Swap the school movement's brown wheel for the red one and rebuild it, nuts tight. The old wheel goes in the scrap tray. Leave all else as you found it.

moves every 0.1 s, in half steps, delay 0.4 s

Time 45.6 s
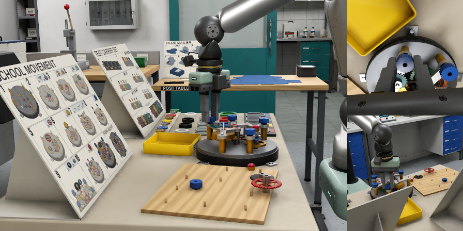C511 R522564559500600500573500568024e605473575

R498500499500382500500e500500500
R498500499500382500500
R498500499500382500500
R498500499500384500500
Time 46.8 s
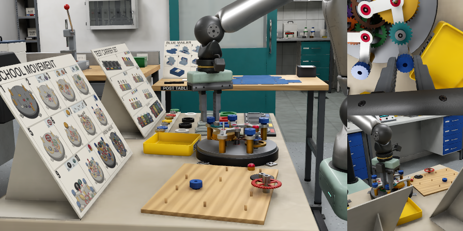C511 R522563559500600500409500459024e604473579

R500500500500478500500
hold
hold
R500500500500550500510
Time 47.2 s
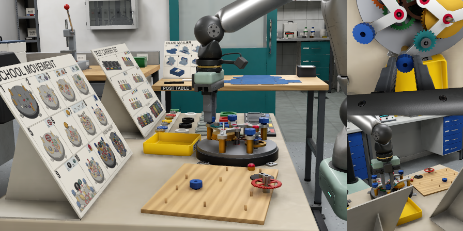C511 R522563559500600500473500404024e604473580

R500500500500600500500
R500500500500616500500
R500500500500616500500
R500500500500618500500
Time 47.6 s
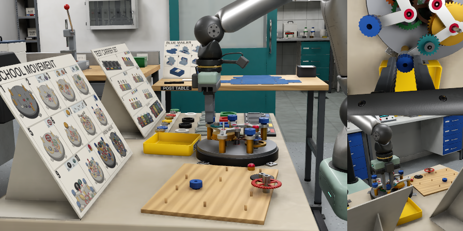C511 R522563559500600500482500402024e604473580

R500500500500618500500
R500500500500616500500
R500500500500616500500
R500500500501618498500e500502487
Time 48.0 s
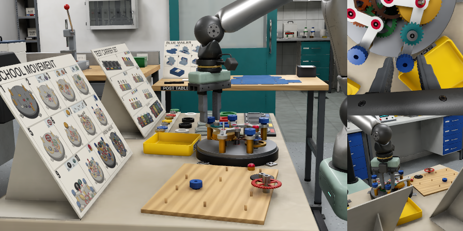C511 R522563559500600500416500446034e604473579

R500500500501618498500
R498500499500616500500
R499500502500616500500
R501500498500618500500
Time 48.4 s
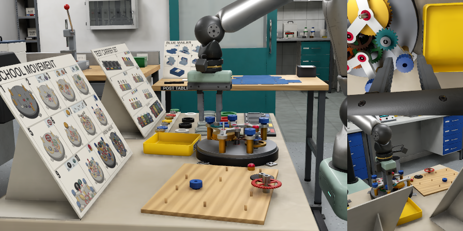C511 R522563559500600500405500532034e605473578

R500500500500618500500
R500500500500616500500
R500502500500618500500
R500500500500618500500
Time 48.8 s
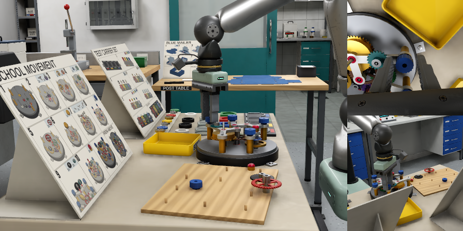C511 R522563559500600500466500594034e605473576

R500500500500616500500
R500500500500618500500
R500500500500618500500
R500500500500616500500
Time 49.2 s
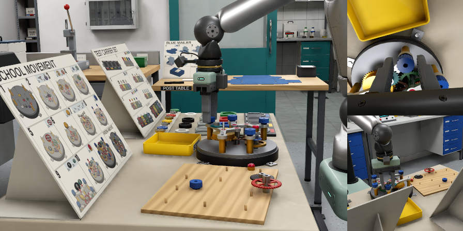C511 R522563559500600500543500590034e605473575

R500500500500618500500
R500500500500618500500
R500500500500600500466
R500500500500516500500
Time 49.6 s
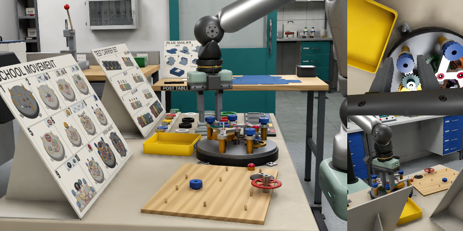C511 R522563559500600500599500512034e605473574

R500500500500428500500
R500500500500390500500
R500500500500384500500
R499500502500382500500
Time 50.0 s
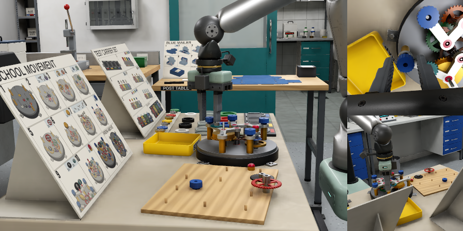C511 R522563559500600500574500433023e606473572

R499500502500382500500
R499500502500382500500e500500500
R499500502500384500500
R497502501500384500500
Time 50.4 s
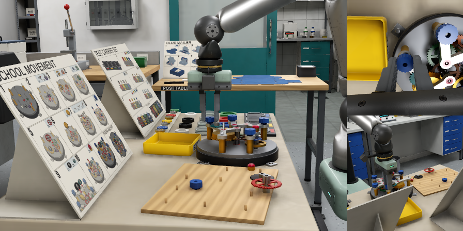C511 R522563559500600500600500496022e605473574

R497502501500382500500
R497502501500382500500
R497502501500384500500
R498502499500382500500
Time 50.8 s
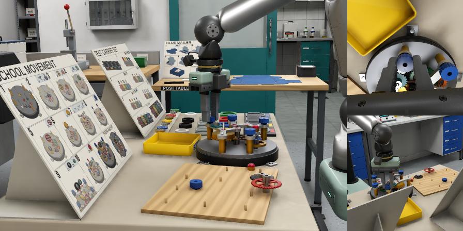C511 R522563559500600500573500568022e605473574

R498502499500382500500
R498502499500382500500
R498502499500382500500
R498502499500382500500
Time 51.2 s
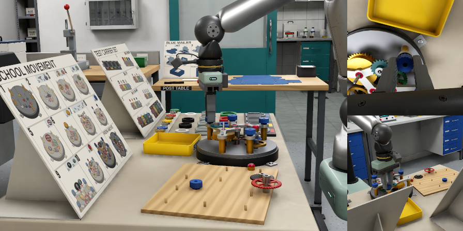C511 R522563559500600500481500598022e605473576

R498502499500382500500
R498502499500384500500
R498502499500384500500
R498502499500382500500
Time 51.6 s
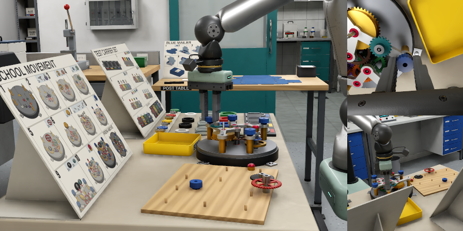C511 R522563559500600500411500546022e605473578

R500502500500382500500
R500502500500384500500
R500502500500398500512
R500502500500480500500
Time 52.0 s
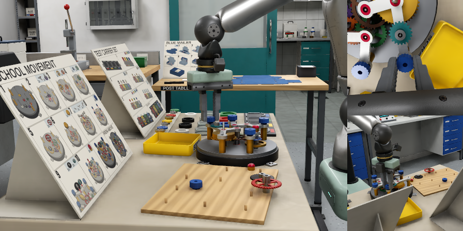C511 R522563559500600500408500460022e604473579

R500502500500570500500
R501500498500610500500
R500500500500618500500
R500500500500618500500
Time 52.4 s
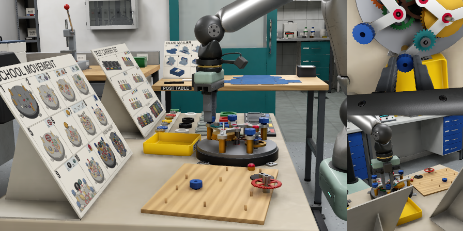C511 R522563559500600500470500405030e604473580

R500500500500616500500
R500500500500616500500e502500487
R500500500500616500500
R501500498500616500500
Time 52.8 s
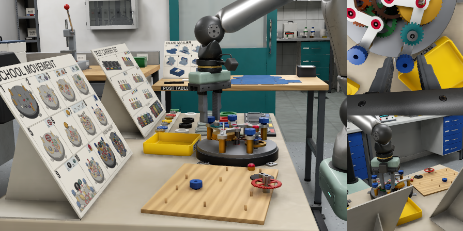C511 R522564559500600500416500446034e604473580

R500500500500618500500
R500500500500616500500
R500500500500616500500
R500500500500618500500
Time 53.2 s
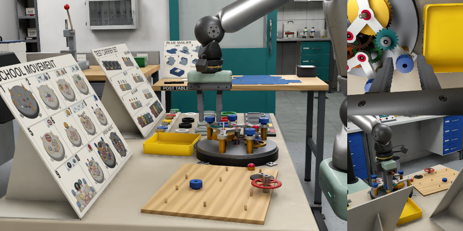C511 R522564559500600500402500520034e605473577

R500500500498616499500
R500500500498616499500
R500500500500616500500
R500500500500616500500
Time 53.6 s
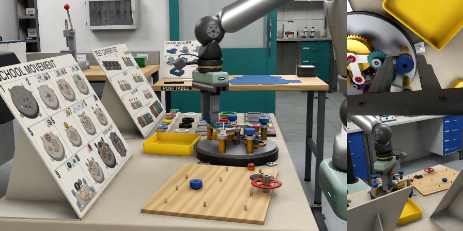C511 R522564559500600500454500589034e605473576

R500500500500616500500
R500500500500616500500
R500500500500618500500
R500500500500616500500
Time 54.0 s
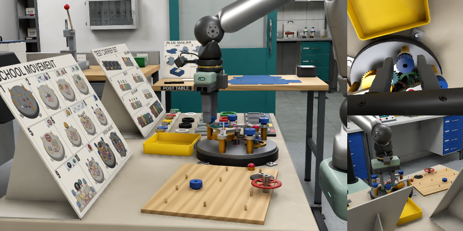C511 R522564559500600500551500586034e605473575

R500500500500616500500
R500500500500616500500e501502485
R500500500500608500500
R499500497500566500500
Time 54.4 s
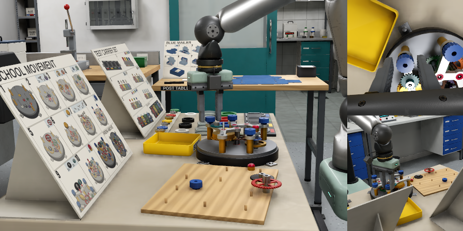C511 R522563559500600500599500514034e605473574

R499500502500522500500
R500500500500504500500
hold
R500500500
